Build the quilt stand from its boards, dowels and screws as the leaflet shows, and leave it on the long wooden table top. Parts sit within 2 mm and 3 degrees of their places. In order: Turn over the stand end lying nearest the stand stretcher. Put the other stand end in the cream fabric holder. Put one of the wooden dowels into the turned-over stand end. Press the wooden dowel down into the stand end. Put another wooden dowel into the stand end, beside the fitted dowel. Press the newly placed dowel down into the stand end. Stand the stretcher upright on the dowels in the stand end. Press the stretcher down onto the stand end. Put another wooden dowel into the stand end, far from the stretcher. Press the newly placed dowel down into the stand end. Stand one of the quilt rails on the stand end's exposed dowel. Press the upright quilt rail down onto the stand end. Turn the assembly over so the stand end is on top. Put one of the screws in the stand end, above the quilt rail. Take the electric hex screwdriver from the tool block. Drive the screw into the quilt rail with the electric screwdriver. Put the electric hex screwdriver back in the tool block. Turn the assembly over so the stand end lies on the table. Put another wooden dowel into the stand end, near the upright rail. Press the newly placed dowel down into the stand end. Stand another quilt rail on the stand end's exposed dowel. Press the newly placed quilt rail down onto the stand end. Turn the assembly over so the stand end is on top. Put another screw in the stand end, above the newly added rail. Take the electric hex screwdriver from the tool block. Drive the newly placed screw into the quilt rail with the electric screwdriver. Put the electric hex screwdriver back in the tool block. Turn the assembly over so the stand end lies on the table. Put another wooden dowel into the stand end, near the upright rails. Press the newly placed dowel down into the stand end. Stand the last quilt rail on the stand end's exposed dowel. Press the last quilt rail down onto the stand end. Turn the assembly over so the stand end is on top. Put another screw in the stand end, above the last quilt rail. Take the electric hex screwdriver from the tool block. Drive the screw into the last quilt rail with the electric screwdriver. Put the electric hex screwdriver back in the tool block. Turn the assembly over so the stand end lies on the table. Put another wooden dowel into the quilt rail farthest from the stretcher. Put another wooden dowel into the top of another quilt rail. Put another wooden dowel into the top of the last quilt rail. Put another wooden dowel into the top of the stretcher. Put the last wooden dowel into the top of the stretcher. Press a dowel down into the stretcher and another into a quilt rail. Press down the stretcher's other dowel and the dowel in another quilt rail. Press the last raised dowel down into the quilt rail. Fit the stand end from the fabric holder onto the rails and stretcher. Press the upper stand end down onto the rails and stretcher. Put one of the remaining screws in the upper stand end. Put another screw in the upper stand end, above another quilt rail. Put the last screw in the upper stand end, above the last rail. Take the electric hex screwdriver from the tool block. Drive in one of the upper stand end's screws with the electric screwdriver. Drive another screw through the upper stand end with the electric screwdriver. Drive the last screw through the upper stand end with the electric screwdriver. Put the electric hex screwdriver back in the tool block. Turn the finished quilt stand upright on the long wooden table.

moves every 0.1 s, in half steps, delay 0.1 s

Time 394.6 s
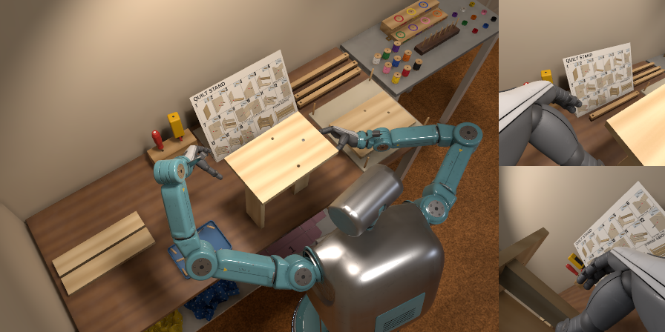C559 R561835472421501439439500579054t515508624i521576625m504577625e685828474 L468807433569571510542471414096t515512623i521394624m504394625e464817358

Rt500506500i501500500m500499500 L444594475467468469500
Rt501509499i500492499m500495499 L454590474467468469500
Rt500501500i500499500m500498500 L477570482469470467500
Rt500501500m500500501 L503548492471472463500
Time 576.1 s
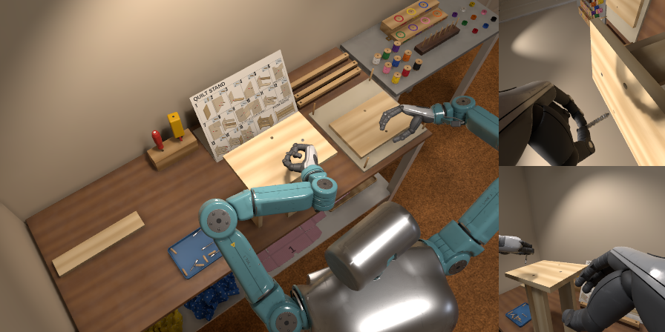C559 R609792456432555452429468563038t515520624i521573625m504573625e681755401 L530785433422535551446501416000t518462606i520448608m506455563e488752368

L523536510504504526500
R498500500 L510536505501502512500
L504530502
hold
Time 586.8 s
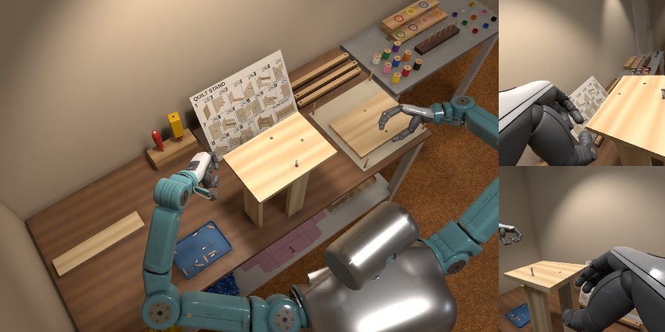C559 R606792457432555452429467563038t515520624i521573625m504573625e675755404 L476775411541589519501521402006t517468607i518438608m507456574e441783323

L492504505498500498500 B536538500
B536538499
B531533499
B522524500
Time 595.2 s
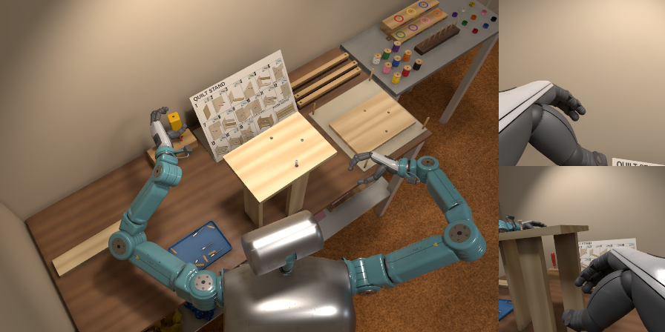C559 R588831441422555471448468579038t515520624i521573625m504573625e648797369 L436800477532535588579541455064t515493624i521414625m504413625e403843385

L494518524507484491500
L494520524507484493500
L500518524507486493500e503488506
L500518522507486493500e485444485
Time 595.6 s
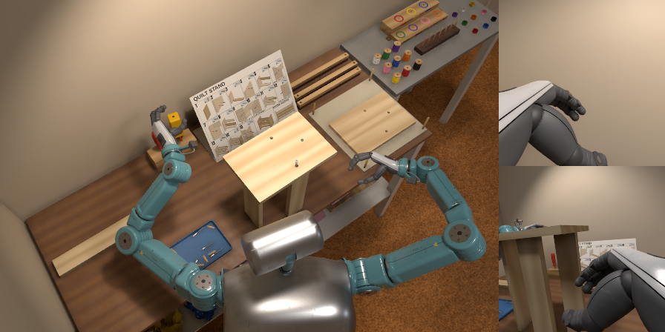C559 R588831441422555471448468579038t515520624i521573625m504573625e648797369 L435804483524529593586538466064t515493624i521414625m504413625e405845388

L498516520507486493500e482414476
L490520517507486491500e488410475
L490520519505488490500e500412482
L490520517505488492500e509416489
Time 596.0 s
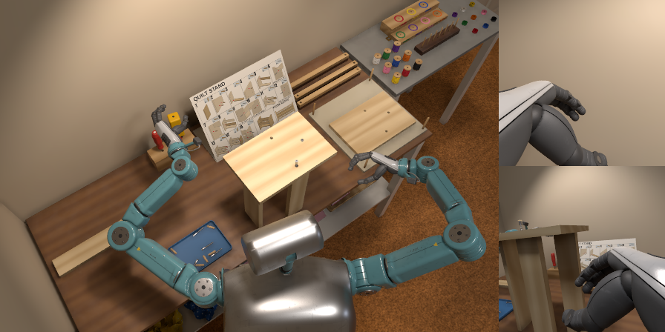C559 R588831441422555471448468579038t515520624i521573625m504573625e648797369 L434807487516523596591534477064t515493624i521414625m504413625e403827384

Re500498502 L492518519505488492500e518430500
L492518519505488492500e521448508
L492520519505488492500e525462516
L491528533509478489500e541466538
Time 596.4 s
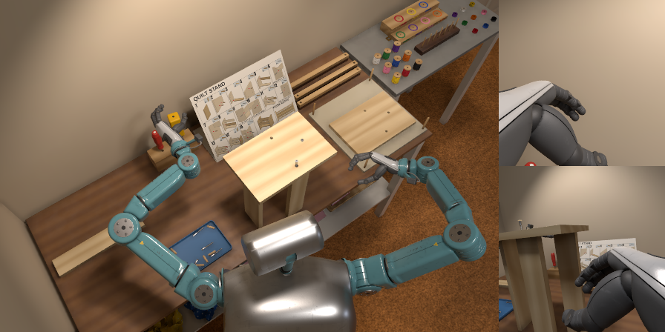C559 R588831441422555471448468579038t515520624i521573625m504573625e648797369 L432811491509518598595530486064t515493624i521414625m504413625e407815385

L487542553514466481500e568478572
L486554569518458475500e584502594
L486558573520456474500e598516595
L487552563520458478500e603522585
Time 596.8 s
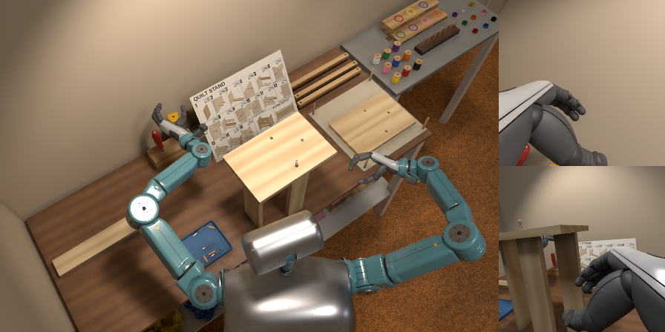C559 R588831441422555471448468579038t515520624i521573625m504573625e648797369 L428820504483506598598514516064t515493624i521414625m504413625e423814402

L491542553516464481500e599526569
L494534542511474485500e578526547
L496522528507484489500e553526533
L497512514504492494500
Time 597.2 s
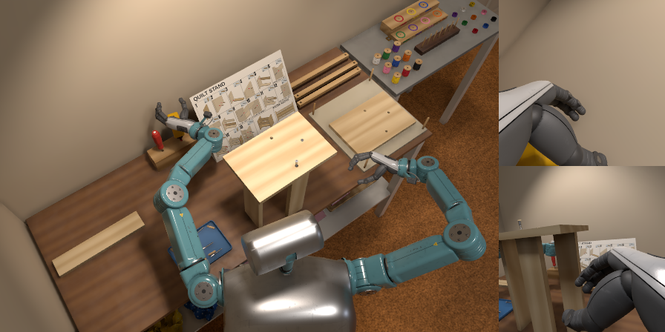C559 R588831441422555471448468579038t515520624i521573625m504573625e648797369 L426826512465500594594501535064t515493624i521414625m504413625e439819413

hold
hold
hold
hold
L496510500500498500500
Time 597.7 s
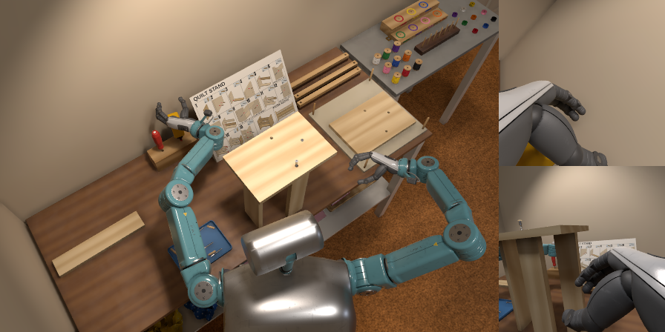C559 R588831441422555471448468579038t515520624i521573625m504573625e648797369 L426827513464500593593500536064t515493624i521414625m504413625e441820413

L492522499
L492540499498498500500
L496552500
L500562500
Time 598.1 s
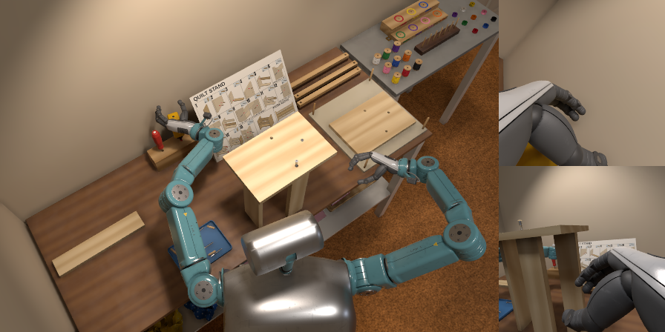C559 R588831441422555471448468579038t515520624i521573625m504573625e648797369 L424834513462500593593500538064t515493624i521414625m504413625e440824414

L500566500
L500568500
L500564502
L497548510
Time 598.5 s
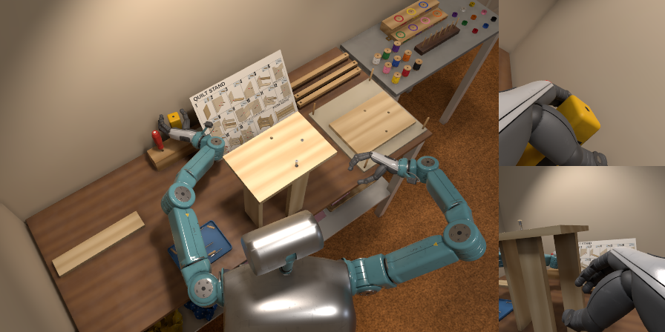C559 R588831441422555471448468579038t515520624i521573625m504573625e648797369 L424848513462500593593500538064t515493624i521414625m504413625e441831416

L493532515
L492514517
L495504514
L497500508
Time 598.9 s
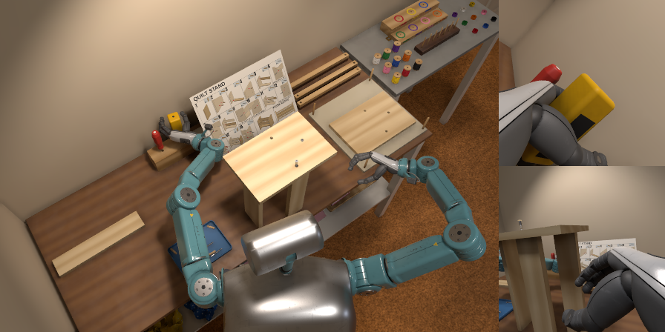C559 R588831441422555471448468579038t515520624i521573625m504573625e648797369 L423852516462500593593500538064t515493624i521414625m504413625e445835417

hold
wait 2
Li500506500m500505500
hold
Li500506500m500505500
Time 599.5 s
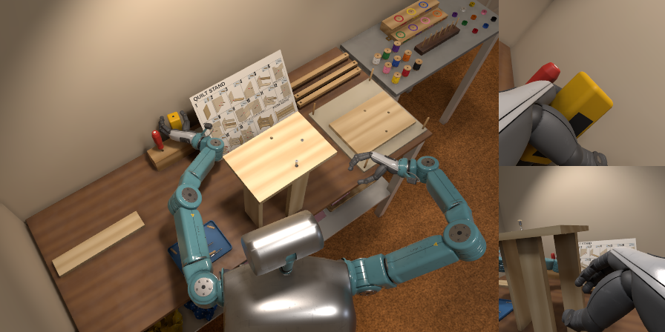C559 R588831441422555471448468579038t515520624i521573625m504573625e648797369 L423852516462501593593500538060t515493624i521418625m504417625e445836417

Li500505500m500505500
Li500505500m500505500
Li500505500m500505500
Li500504500m500505500
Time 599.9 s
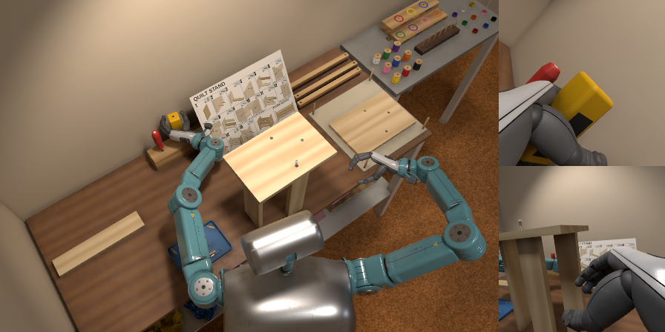C559 R588831441422555471448468579038t515520624i521573625m504573625e648797369 L423852516462501593593500538055t515492624i521423625m504422625e445836417

Li500504500m500505500
Li501504500m500505500
Li501504500m500505500
Li500504500m500505500
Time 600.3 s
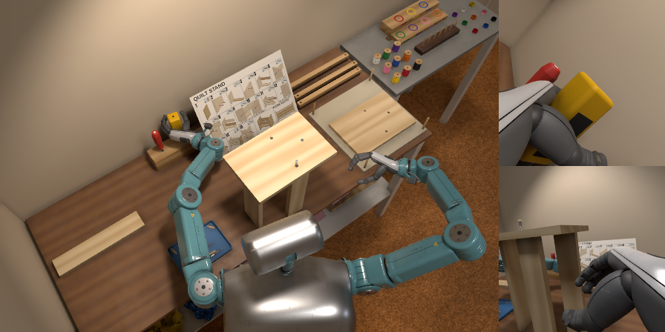C559 R588831441422555471448468579038t515520624i521573625m504573625e648797369 L423852516462501593593500538049t515492624i521429625m504429625e445836417

Li500504500m500505500
Li500504500m500505500
Li500504500m500505500
Li500504500m500505500
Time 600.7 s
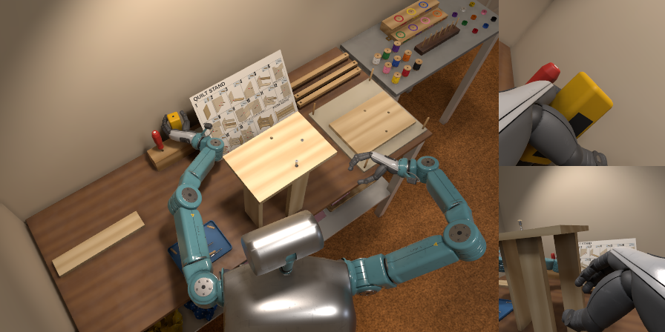C559 R588831441422555471448468579038t515520624i521573625m504573625e648797369 L423852516462501593593500538044t515492624i521433625m504434625e445836417

Li500504500m500505500
Li500504500m500505500
Li500504500m500505500
Li500504500m500505500
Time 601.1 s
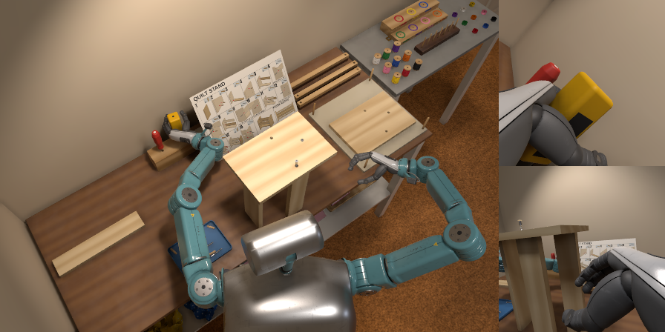C559 R588831441422555471448468579038t515520624i521573625m504573625e648797369 L423852516462501593593500538038t515492624i521438625m504441625e445836417

Li500504500m500505500
Li500504500m500505500
Li500505500m500505500
Lt500494500i500501500m500500499
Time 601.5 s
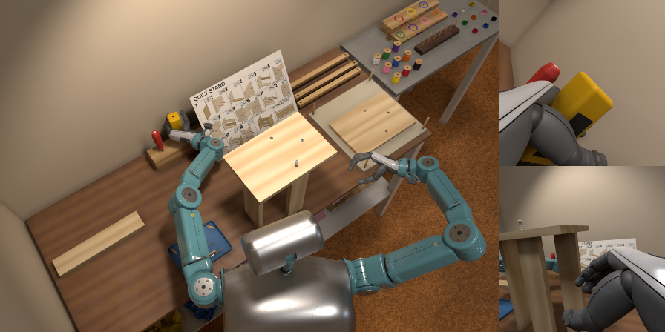C559 R588831441422555471448468579038t515520624i521573625m504573625e648797369 L423852516462501593593500538033t515492624i521442625m504447626e445836417

Lt501477498i499509496m500504497
Lt503461491i498519490m500509494
Lt504457486i498526486m501512493
Lt502473490i500522487
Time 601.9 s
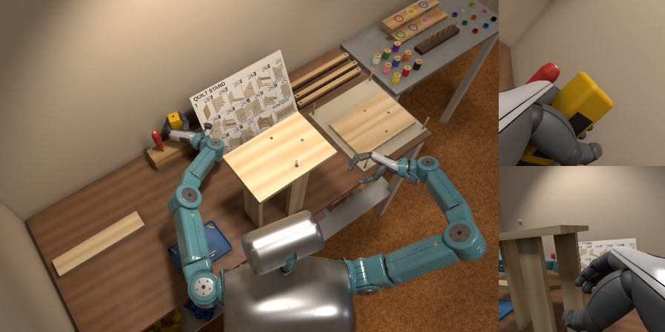C559 R588831441422555471448468579038t515520624i521573625m504573625e648797369 L423852516462500593593500538000t517466621i518450622m504454621e445836417

Lt501481493i500525487m500510497
L500500500i499524488m499508498
Li498521490
Lt501479491i498523489m500504498
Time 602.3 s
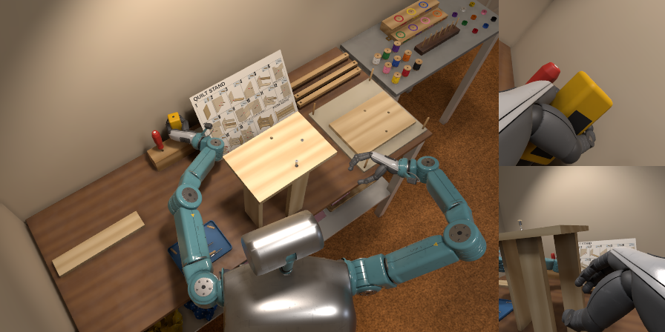C559 R588831441422555471448468579038t515520624i521573625m504573625e648797369 L423852517462501593593500538000t517464620i520450622m505461619e445836417

hold
L504498500502500502500
L508496499502500504500
L508492499
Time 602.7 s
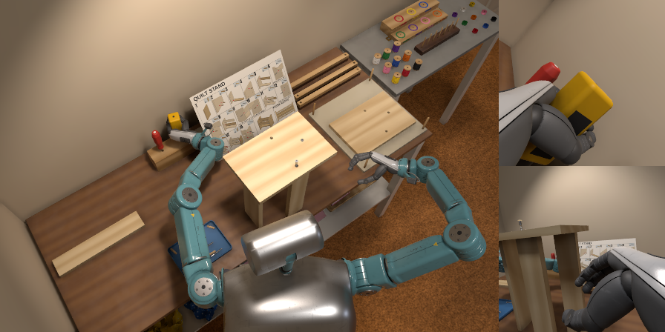C559 R588831441422555471448468579038t515520624i521573625m504573625e648797369 L424852517462500592592500538000t517464620i521449624m505462619e446836417

L504488500t500479492i498526486m500504497
L500482500
L500478500
L500476500
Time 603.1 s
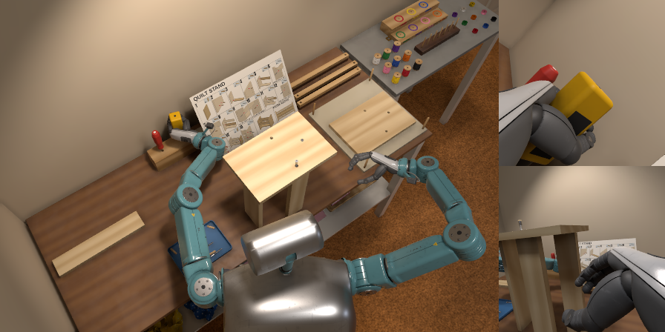C559 R588831441422555471448468579038t515520624i521573625m504573625e648797369 L424849517462499593593501538000t516464620i520450623m505462619e446834417

L500476498
L500472498
L500470500t500479492m501504496
L502468500
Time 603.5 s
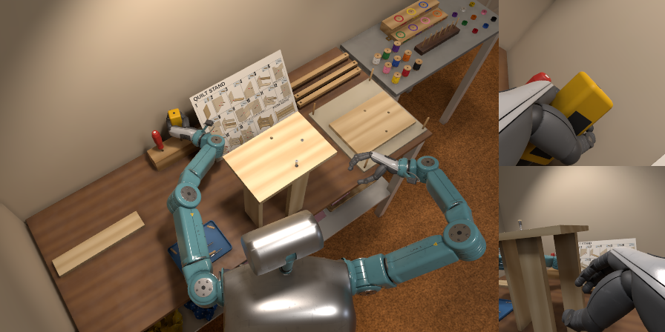C559 R588831441422555471448468579038t515520624i521573625m504573625e648797369 L424845516462499593593501538000t516464620i520450623m505462619e445831417

L500466500
L500464498
L500464498
L500462500
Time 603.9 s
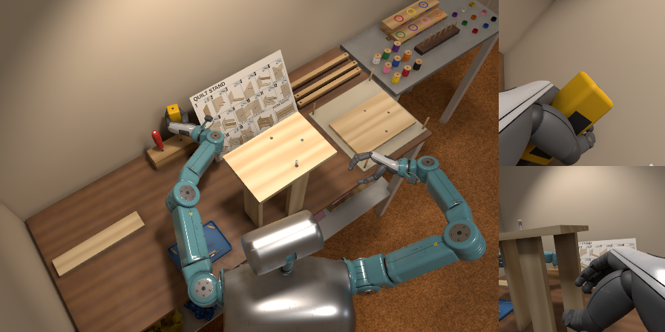C559 R588831441422555471448468579038t515520624i521573625m504573625e648797369 L424838516462499593593501538000t516464620i520450623m505463618e444828416

L500464500t500480492m500504497
L500476500
hold
Lt499480493m500505497
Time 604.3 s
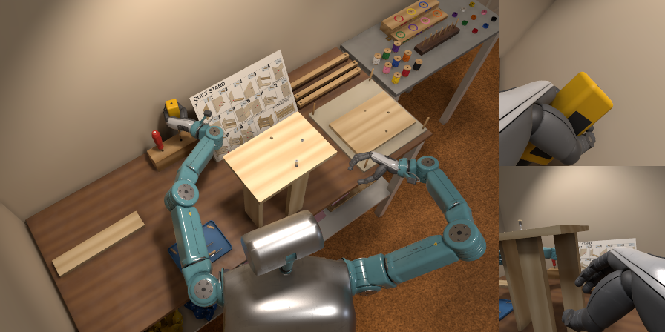C559 R588831441422555471448468579038t515520624i521573625m504573625e648797369 L424832517462499593593501538000t516464620i520450623m505463618e444825416

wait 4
R500498504502502500500
R497498506502504502500
R497496508504506502500 Lt499480493i498525486m501505495
R497496512504506502500
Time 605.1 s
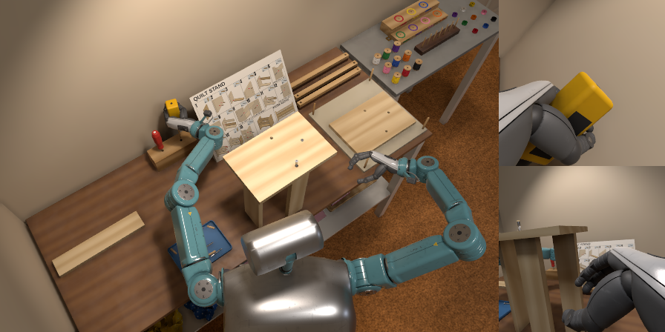C559 R588831442421555473450467580038t515520624i521573625m504573625e649797369 L424832517462499593593501538000t516465620i520450623m505463618e444825416

R495496516504508502500
R494494518506510503500
R494492520506512503500
R494490522506514504500e508514495
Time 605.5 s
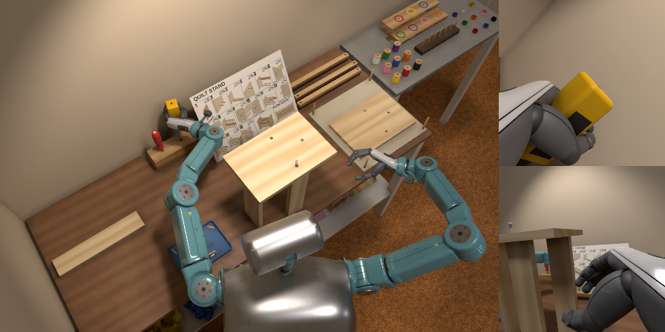C559 R587830445419555480456463582038t515520624i521573625m504573625e649798369 L424832517462499593593501538000t516465620i521451623m505463617e444825416

R494490524506516504500
R496488526508516505500
R498484528507518507500
R498482528505520508500
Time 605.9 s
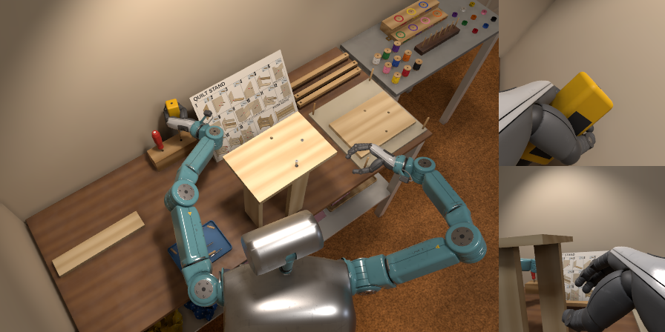C559 R585827451415552492466458584038t515520624i521573625m504573625e651801368 L424832517462499593593501538000t516465620i521451623m505463617e444825416

R499480530505522510500
R501476532503524512500 Lt498481493i498524487m500506495
R503470532501528516500
R507462531496530524500
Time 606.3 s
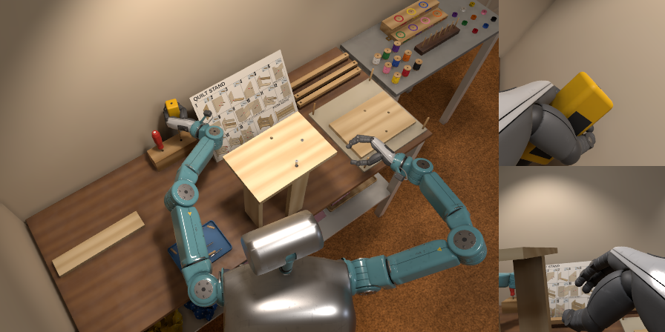C559 R585822459411544510487454588038t515520624i521573625m504573625e653804367 L424832517462499593593501538000t516465620i521451623m505463617e444825416

R514454529489530533500
R518446526480526542500
R521442518475520552500
R523442510473514558500
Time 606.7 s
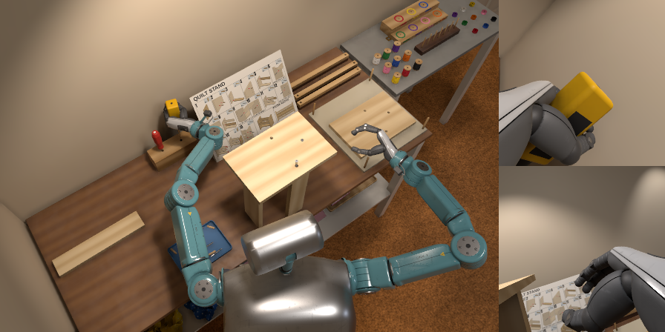C559 R588810465405519523516466593038t515520624i521573625m504573625e655809365 L424832517462499593593501538000t516465620i521450623m505463617e444825416

R528442506470510564500e511524491 Lt498482494m501507495
R530440503470504568500e509518491
R534438501472498572500e509520493
R540440499471494576500e506518495
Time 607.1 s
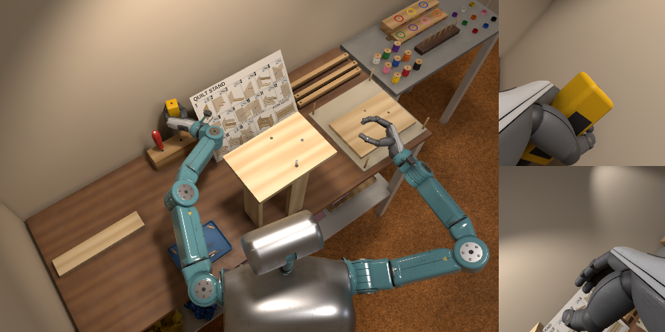C559 R593797466405484527528494596038t515520624i521573625m504573625e657813363 L424832517462499593593501538000t516465620i521451623m505464618e444825416

R544442500469492578500e507518493
R548440498471488580500e507520493
R554444499471486584500e506520495
R558450501472484588500e506520495
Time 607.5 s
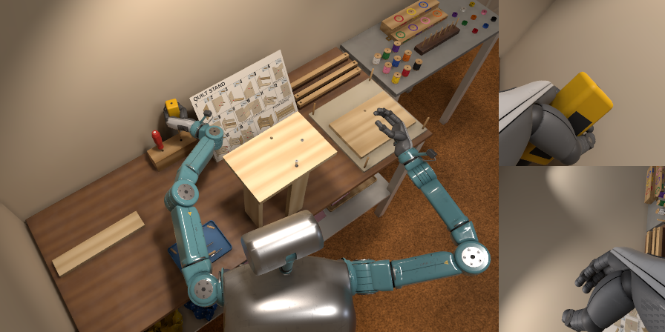C559 R604783466426440529514528595038t515520624i521573625m504573625e658817362 L424832516462499593593501538000t516465620i521451623m505464618e444825416

R560456499472480590500e506520497
R564464501472476592500e506520495 Lm501507494
R566470502474474592500
R562478503474472594500
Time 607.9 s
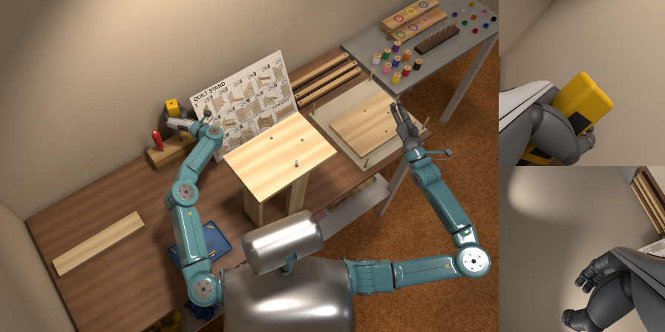C559 R620773467477410538469544585038t515520624i521573625m504573625e660821361 L424832517462499593593501538000t516465620i521451623m505464617e444825416

R560486505476470596500
R556494507476466598500
R550502506475464600500
R542506508477460600500e504522504
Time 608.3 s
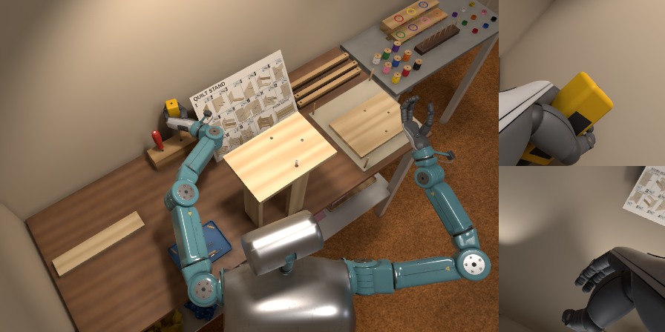C559 R633771469523418552431524568038t515520624i521573625m504573625e660824360 L424832517462499593593501538000t516465620i521451623m505464617e444825416

R533512509479458603500e503524508 Lm501508493
R523518512479456603500e503522508
R513518509477454602500e501516508
R501518506479452605500e501516508
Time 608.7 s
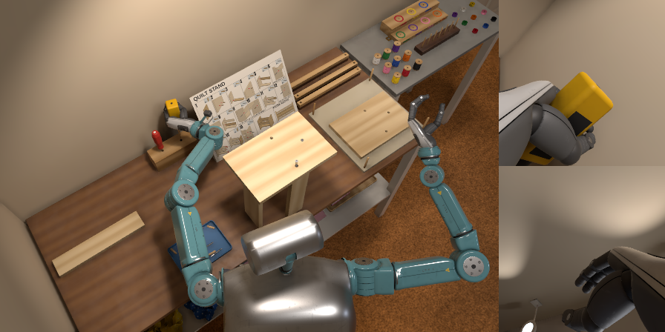C559 R640776472550458575414473542038t515520624i521573625m504573625e661828362 L424832517462499593593501538000t516465620i521451623m505464617e444825416

R491520507479452605500e501516510
R479518506477450604500e501516510
R470512501477446604500e501514512
R460506497477446604500e499512512
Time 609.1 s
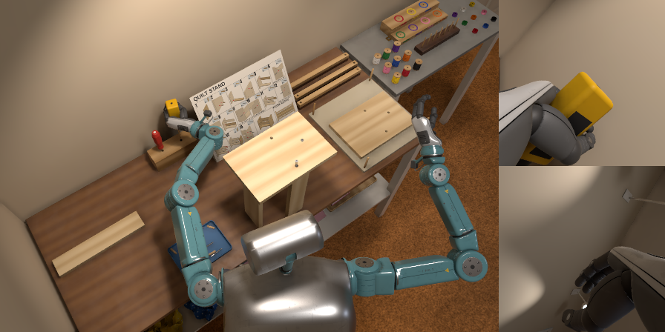C559 R635782474527511596451416523038t515520624i521573625m504573625e661831364 L424832517462499593593501538000t516465620i521451623m505464617e444825416

R453500492475444602500e501510514
R445496487473442602500
R439486481471442602500
R438478475469440602500
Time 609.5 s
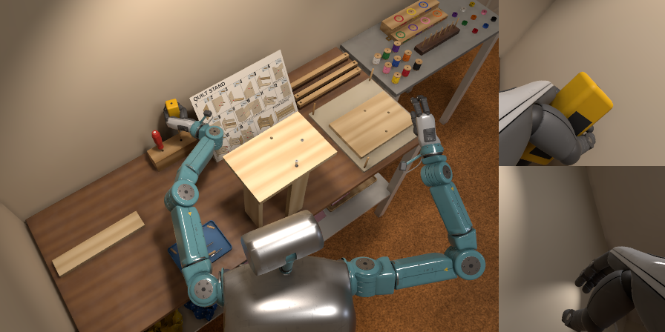C559 R624782472478529593502405530038t515520624i521573625m504573625e661834367 L424832517462499593593501538000t516465620i521451623m505464617e444825416

R436468470467438600500e496510526
R435452464463436599500e493508534 Lm501509492e500498500
R433426460464436591500e487506559
R448408471477454560500e472506592
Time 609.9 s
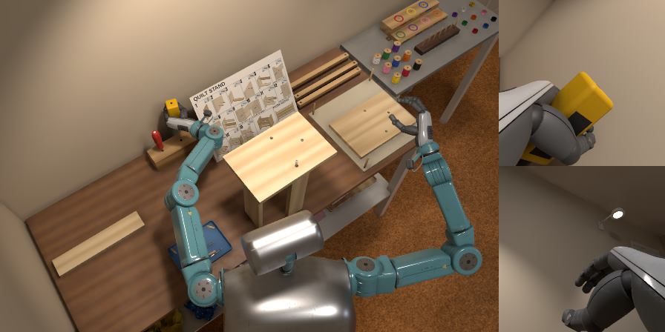C559 R608773464424512564542435563038t515520624i521573625m504573625e659835375 L424832516462499593593501538000t516465620i521451623m505464617e444825416

R478408496496486520500e458502611
R510418519509518493500e446490612
R535428535510538483500e437482607
R549438540503546486500e430474596
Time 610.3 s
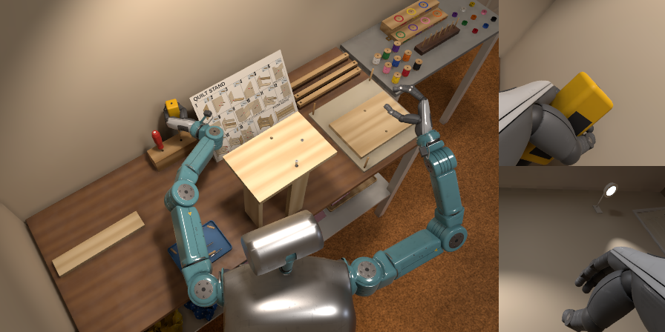C559 R605754464420504560547442567038t515520624i521573625m504573625e649834398 L424832517462499593593501538000t516465620i521451623m505464617e444825416

R553452543495548492500e422468588
R551466542486544495500e415462579
R541486542476538500500e410458571
R525504540468532503500e402454562
